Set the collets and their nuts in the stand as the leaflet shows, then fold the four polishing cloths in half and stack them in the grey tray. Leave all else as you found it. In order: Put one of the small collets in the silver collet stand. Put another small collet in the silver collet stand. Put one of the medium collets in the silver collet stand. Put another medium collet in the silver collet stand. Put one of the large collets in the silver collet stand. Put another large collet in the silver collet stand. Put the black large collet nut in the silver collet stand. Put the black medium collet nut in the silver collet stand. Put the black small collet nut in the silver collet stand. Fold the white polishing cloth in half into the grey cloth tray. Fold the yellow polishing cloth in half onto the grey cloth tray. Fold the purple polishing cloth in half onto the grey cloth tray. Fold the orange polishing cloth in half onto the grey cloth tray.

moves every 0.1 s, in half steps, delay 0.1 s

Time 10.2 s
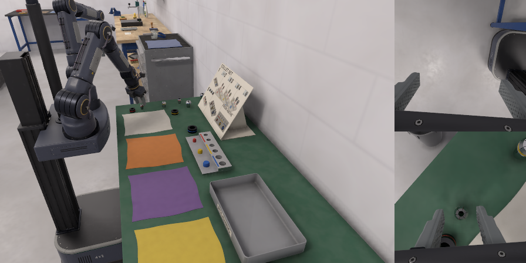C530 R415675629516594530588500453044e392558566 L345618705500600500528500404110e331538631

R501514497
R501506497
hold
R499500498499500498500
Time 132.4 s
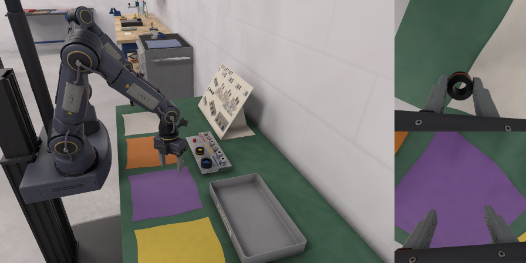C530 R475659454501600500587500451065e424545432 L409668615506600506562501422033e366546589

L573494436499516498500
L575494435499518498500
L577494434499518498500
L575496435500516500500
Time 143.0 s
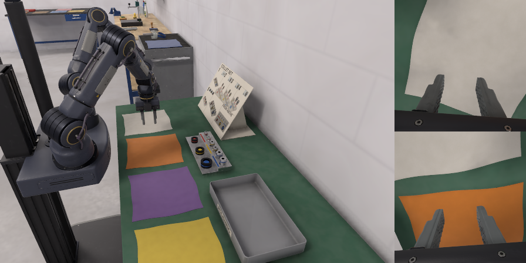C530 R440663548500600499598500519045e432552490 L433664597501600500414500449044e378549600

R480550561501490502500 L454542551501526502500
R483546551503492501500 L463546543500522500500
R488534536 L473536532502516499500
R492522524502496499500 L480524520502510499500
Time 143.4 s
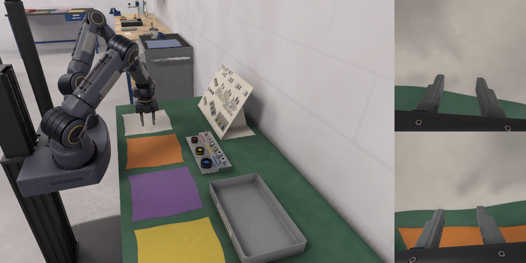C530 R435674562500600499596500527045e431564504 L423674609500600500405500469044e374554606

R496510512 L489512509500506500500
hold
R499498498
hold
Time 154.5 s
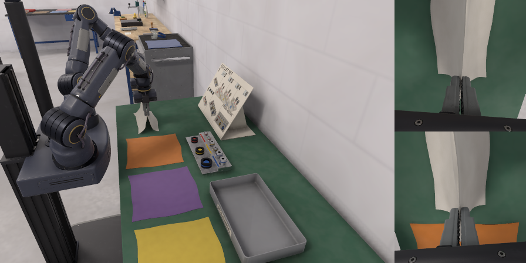C530 R434657566500600500596500528003e429557499 L421657611500600500404500472002e365545598

R499456498 L497456499
R499466498 L499466498
R499476498 L498476497
L499486498
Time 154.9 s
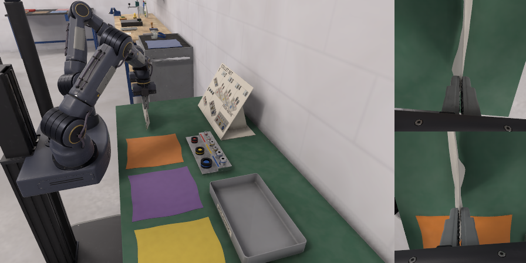C530 R434650566500600500596500528003e428554497 L421650611500600500404500472002e362542594

R498494497
hold
hold
hold
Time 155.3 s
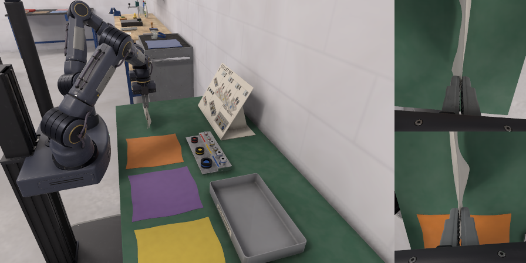C530 R434649566500600500596500528003e428554497 L421649611500600500404500472002e362542594

hold
hold
hold
hold
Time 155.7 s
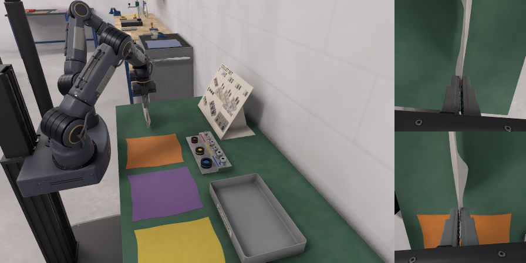C530 R434649566500600500596500528003e428554497 L421649611500600500404500472002e362542594

hold
hold
hold
R501500494 L500498496
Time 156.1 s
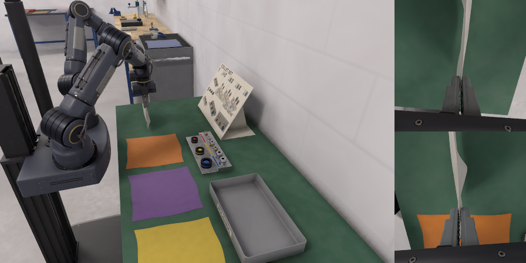C530 R434649566500600500596500528003e428554497 L421649611500600500404500472002e362542594

R507498481502500499500 L507498481
R518498465 L517498463
R530496443 L529496441
R539496427 L536496427
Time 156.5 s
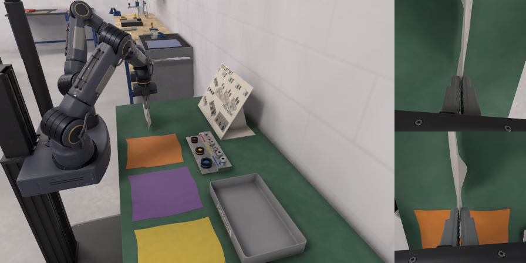C530 R437649561500600500596500528003e429552494 L424649606500600500404500472002e363542594

R541496419 L542496421
R542496418 L542496418
R542496418 L542496418
R541498419 L541496419
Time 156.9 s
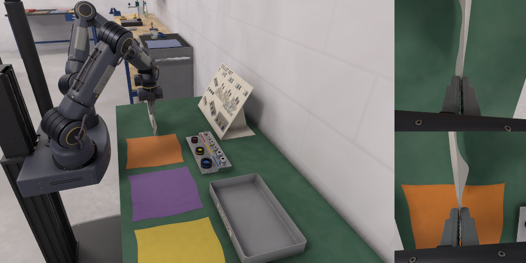C530 R447649543500600501596500528003e433546479 L434648588500600501404500472002e371543594

R542498418 L542496418e548516507
R542496418 L542496418e551516505
R542496418499500498500 L541496419
R541496419 L541496419
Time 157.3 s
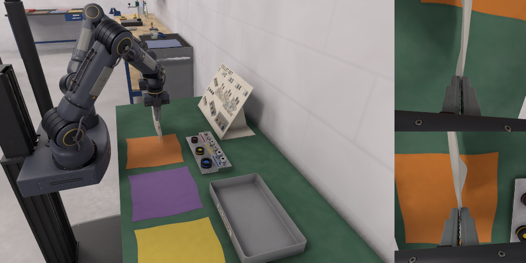C530 R456648526500600501596499528003e435543466 L443648572500600501404500472002e382546594

R541496419 L544496420
R540496422 L540498422
R539498427 L537498429
R532498439 L530498440
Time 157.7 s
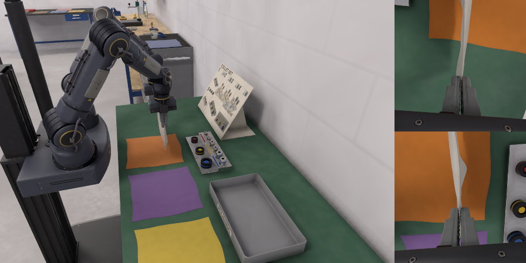C530 R465648510501600501596499528003e435542455 L452648555500600501404500472002e394549590

R522496453 L522496453
R514498467 L514496467
R507498481 L508498483
L501500494
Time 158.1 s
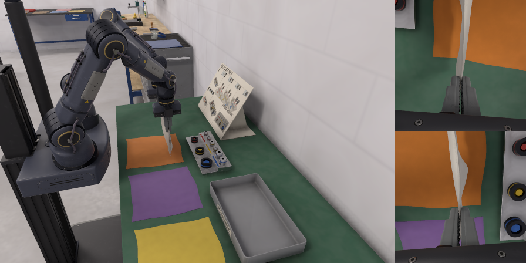C530 R469648503501600500596499528003e435541450 L456647548500600500404500472002e400550587

hold
hold
hold
hold
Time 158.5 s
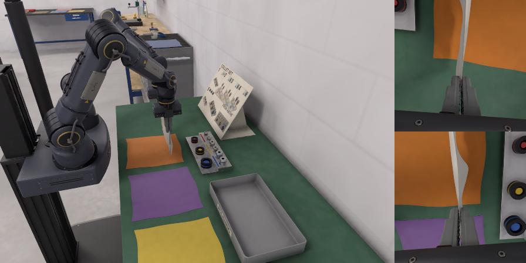C530 R469648503501600500596499528003e435541450 L456647548500600500404500472002e400550587

hold
R498500501 L498500501
hold
hold
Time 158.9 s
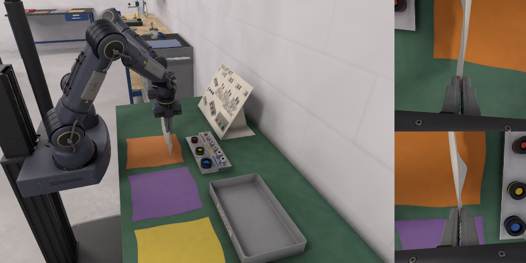C530 R469648503501600500596499528003e435541450 L456647548500600500404500472002e400550587

L497498499
hold
B500498500
B500493500
B500485500
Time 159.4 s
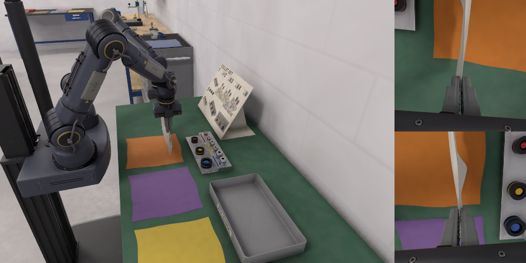C530 R469648502501600500596499528003e435541449 L456647548500600500404500472002e400550586

B500476500
B500467500
B500459500
B500452500
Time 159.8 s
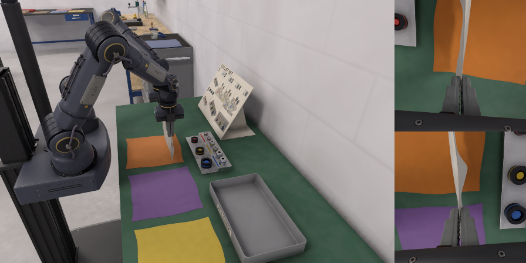C530 R473648490501600500596499528003e439541437 L459647535500600500404500472002e404550574

B500446501
B499442501
B499436500
R498498497 B500432500
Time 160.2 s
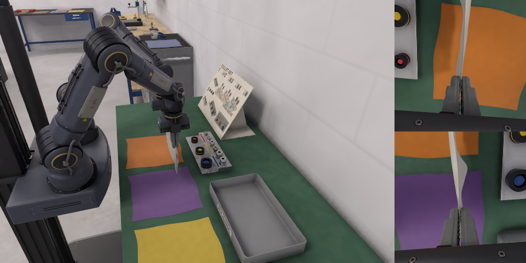C530 R479648470501600500596499528003e444541420 L465648515500600500404500472002e409550557

B500429500
B500428501
B500427501
B500427500
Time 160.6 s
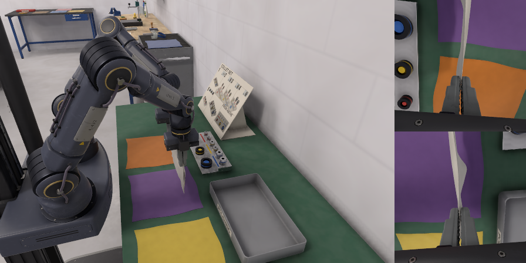C530 R488648438501600500596499528003e455541385 L475647483500600500404500472002e419550522

B499428500
B499429500
B500434500
B500437500
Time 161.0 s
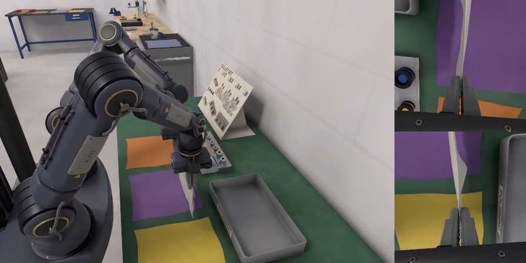C530 R497648409501600500596499528003e463541356 L483647454500600500404500472002e427550494

B500442501
B500448501
B500456500
B500462500
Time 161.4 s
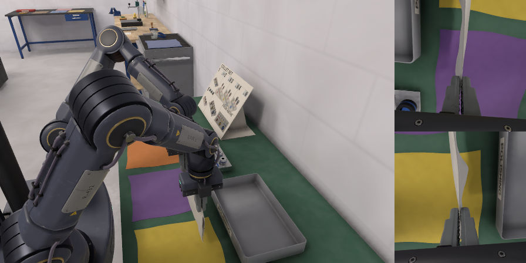C530 R503648388501600500596499529003e469541335 L490647433500600501404500472002e434550472

B500471500
B500480500
B499487500
hold
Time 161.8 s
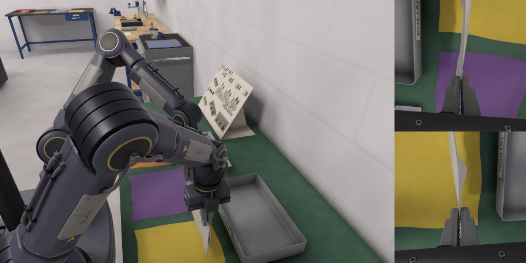C530 R506648379501600500596499529003e472541327 L492647424500600501404500472002e436550464

hold
hold
hold
hold
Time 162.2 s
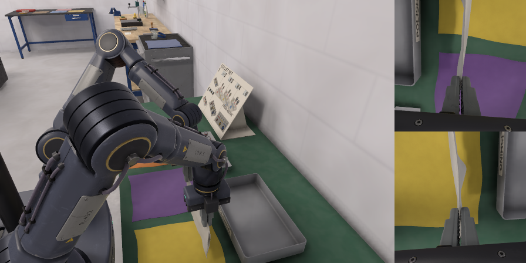C530 R506648379501600500596499529003e472541326 L492647424500600500404500472002e436550463

hold
hold
hold
hold
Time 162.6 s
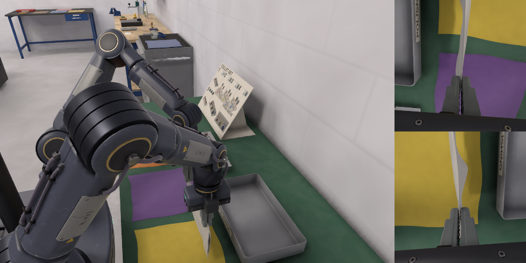C530 R506648379501600500596499529003e472541326 L492647424500600500404500472002e436550463

hold
hold
R508498502 L508498502
R519500504 L519500504
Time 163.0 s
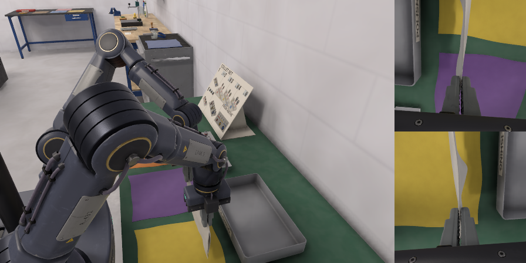C530 R506648379501600500596499529003e472541326 L492647424500600500404500472002e436550463

R531500508 L531500508
R540500510 L540500510
R543500511500502500500 L544500512
R544500510 L544500512
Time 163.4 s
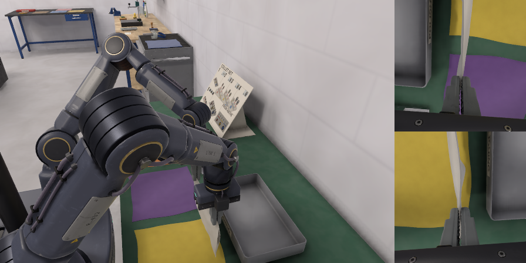C530 R513648381500600500596500529003e475544328 L500648426500600500404500472002e440553463

R545500511 L545500511
R544500512 L545500511499502498500
R544500512 L546500513
R543500511 L544500512
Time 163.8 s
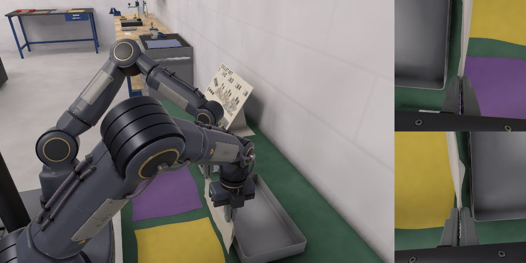C530 R523648384500600500596500528003e480548331 L510648429500600500404500472002e445557462

R544502510500502500500 L544502510
R543506511 L544506510502500499500
R540514510 L541514512
R537522510 L536520512
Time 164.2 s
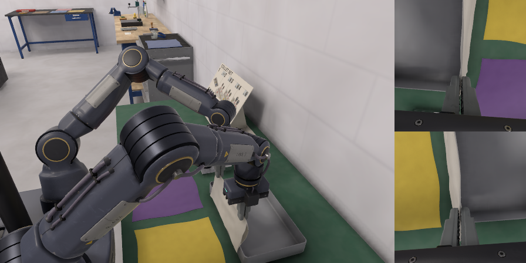C530 R533650386500600500596500527003e486554335 L520650432500600500404500472002e453563461

R534526509 L535526511
R534528509 L534528509
R534528509 L533528510
R533530510 L533530510
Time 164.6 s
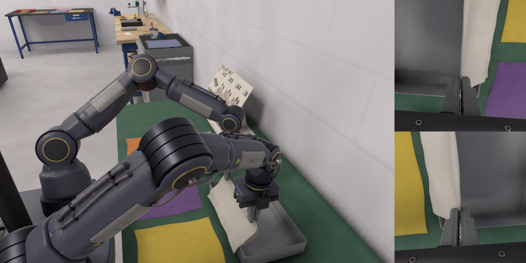C530 R541656389500600500596500527003e492562339 L528656434500600500404500472002e459570459

R531530508 L533530510
R531530508 L531530508
R531530508 L531532508
R529534508 L530534509
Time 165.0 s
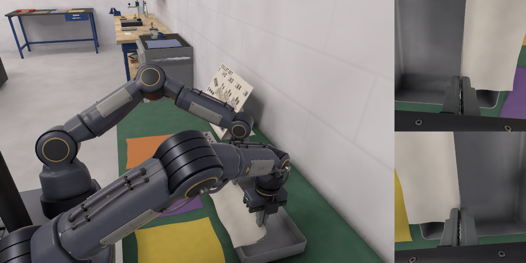C530 R547662390500600500596500527003e495567341 L534662436500600500404500473002e463576458

R526536507 L527536509
R526538507 L526536507
R526538507 L526538507
R523536506 L524536508
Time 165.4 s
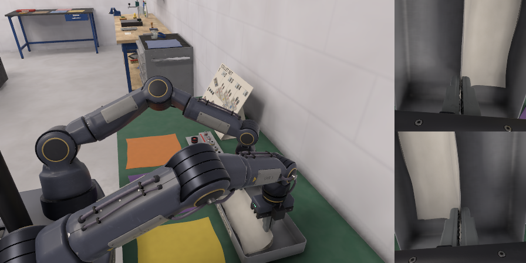C530 R553670392500600500596500527003e499576345 L541670437500600500404500473002e468584455

R526534507 L526536507
R530530509 L529530508
R530524509 L529524508
R526518507 L527518509
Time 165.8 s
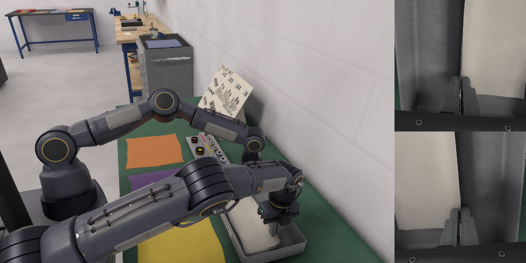C530 R560677394500600500596500527003e502586349 L547677439500600500404500472002e472593452

R520512506 L523512506
R514508503 L515506505
R506504501 L507502500
L500500500
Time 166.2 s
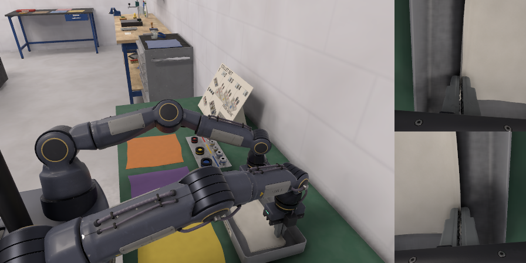C530 R564680395500600500596500527003e503595353 L552680441500600500404500472002e475601447

hold
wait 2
R499498498500500500523 L497500499500500500524
hold
hold
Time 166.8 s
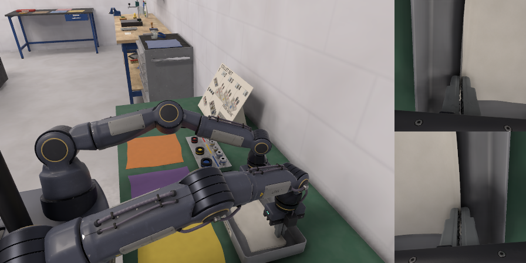C530 R564680395500600500596500527003e503595353 L552680441500600500404500473002e475601447

hold
hold
hold
hold
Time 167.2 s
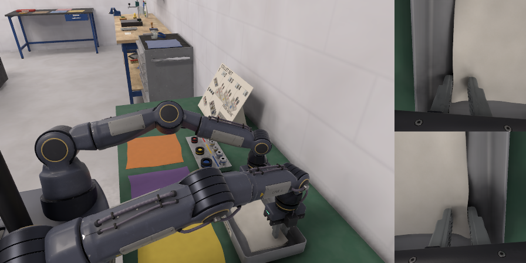C530 R564680395500600500596500527026e503595353 L552680441500600500404500473026e475601447

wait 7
L496496498
hold
hold
hold
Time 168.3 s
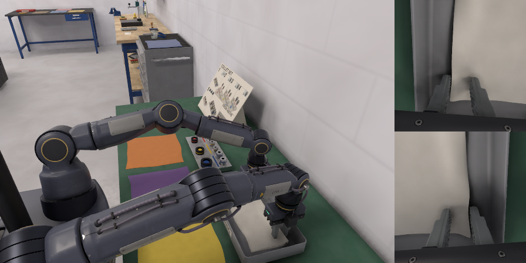C530 R564680395500600500596500527026e503595353 L552680441500600500404500473026e475601447

R496478498 L494480499
R494456499 L493460500
R492432498 L490434499500502500500
R485420495 L488422496e485460510
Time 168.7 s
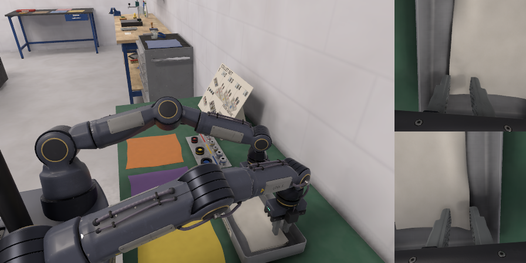C530 R564674395500600500596500527026e502592352 L551674441500600500404500473026e475598447

R472426487 L474426488e481452522
R454450477 L455450481e473446529
R433474467 L437472472
R420490461500502500500 L424490463500502500500
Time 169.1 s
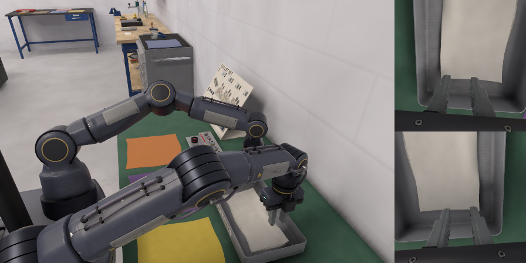C530 R557661392500600500596500527026e499578347 L545661438500600500404500473026e470587452

R414498455 L416498459
R415498457 L415498457
R414500458 L416498459498502501500
R415500460500502500500 L417500460
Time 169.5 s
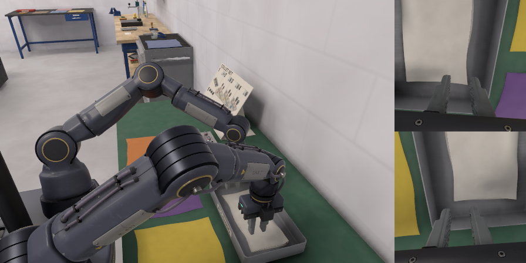C530 R538661382501600500597499526026e491560335 L526661428500600500403500475026e460571458

R414500458 L417500460
R415502457 L418502458500502500500
R419512455499502503500 L420512456e481476500
R421522455 L423522457
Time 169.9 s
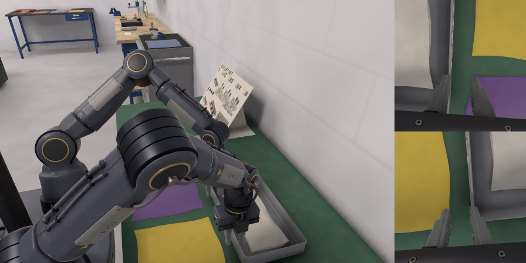C530 R520662373501600500597499525026e483550328 L509662420501600500403501476026e454563459

R424530456500502500500 L427528457498502501500
R424532456500502500500 L429532456
R424532456500502500500 L429532456500502500500
R426534455 L427532457500504500500
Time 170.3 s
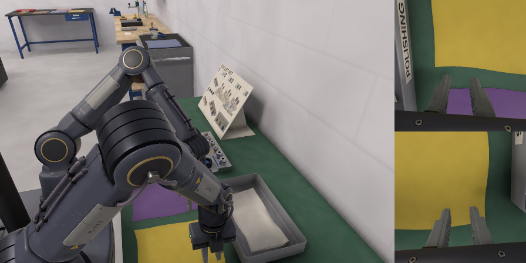C530 R505669364501600500597499523026e479547326 L494669410501600500403500477026e453560455

R431530459498502501500 L434528459
R442524466 L442526466
R455518474500502500500 L455520474
R468512483 L469514482
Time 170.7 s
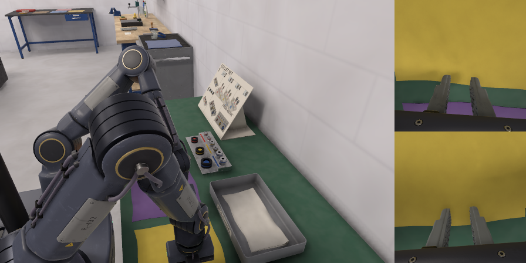C530 R494674357500600500598500522026e477545327 L483674404501600500402501478026e455559451

R482506490 L485506491
hold
L497498499
hold
R497500499500500500518 L497500499500502500518
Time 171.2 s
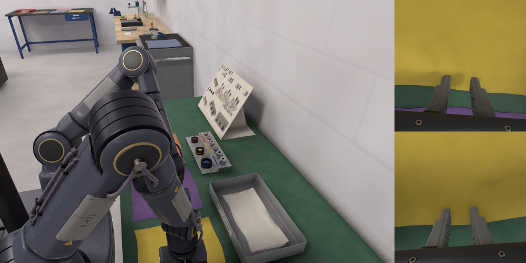C530 R491676355500600500598500522026e477545328 L480676402500600500402500478026e456559449

R500504500 L498504501e506510506
R500508500 L500508500500500500500
R501514502 L500514500
R498518501500498500500 L498518501500498500500
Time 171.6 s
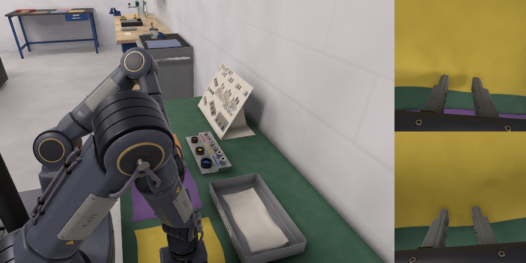C530 R491678355500600500598500522044e478546330 L480677402500600500402500479044e457560449

R498518501 L497518499
R498514501 L497514499
R498510501 L498510501
R498508501 L498508501
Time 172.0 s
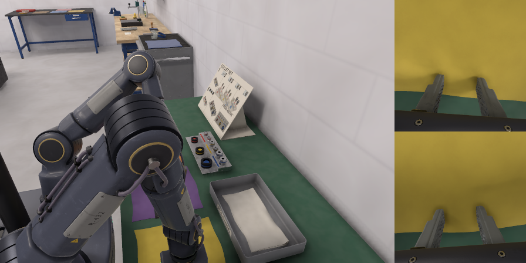C530 R491681356500600500597500522044e480548332 L480681402500600500402500478044e459562448

hold
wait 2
L497500499
R500502500 L499502498
R500504500 L499504498
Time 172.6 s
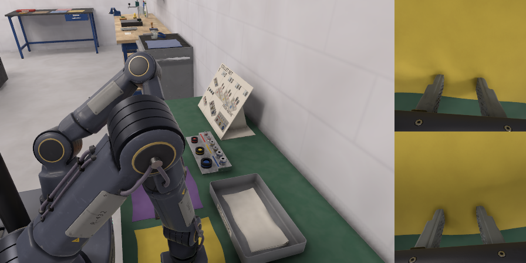C530 R491682356500600500597500522044e481548333 L480682402500600500402500478044e459563448

R497504499 L498504501
R497504499 L498504501
hold
hold
hold
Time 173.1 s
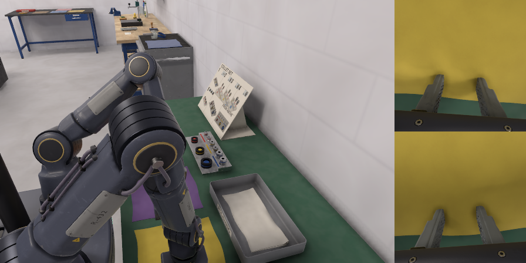C530 R491682356500600500597500522043e481549334 L480682402500600500402500478044e460563447

R497504499500498500500
hold
R497504499500500500500
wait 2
R497504499500500500490 L498504501501500502490
R497504499500500500490 L498504501501500502490
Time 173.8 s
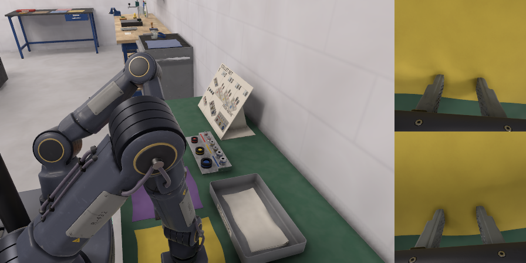C530 R491682356500600500597500523043e481549333 L480682402500600500402500478044e460563447

R497504499500500500490 L498504501500500500490
hold
R497502499500500500490 L497504499500498500490
R499502498500500500490 L497502499500498500490
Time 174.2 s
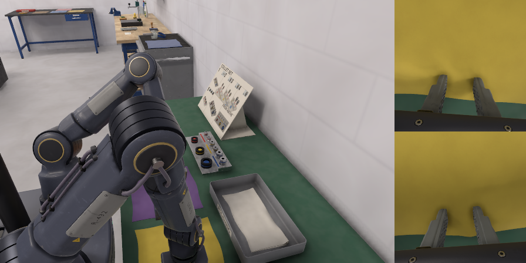C530 R491682356500600500597500523028e481549334 L480682402500600500402500478029e460563447

R499504498500500500490 L497504499500500500490
R499504498500500500490 L498504501500500500490
R497504499500500500491 L498504501500500500491
R498504501500500500491 L498504501500500500491
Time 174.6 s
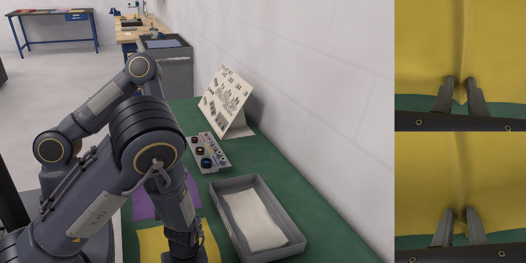C530 R491682356500600499597500523011e481549333 L480682402500600500403500478011e460563447

L498504501500500500495
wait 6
R498502501
hold
R497504499 L498502501
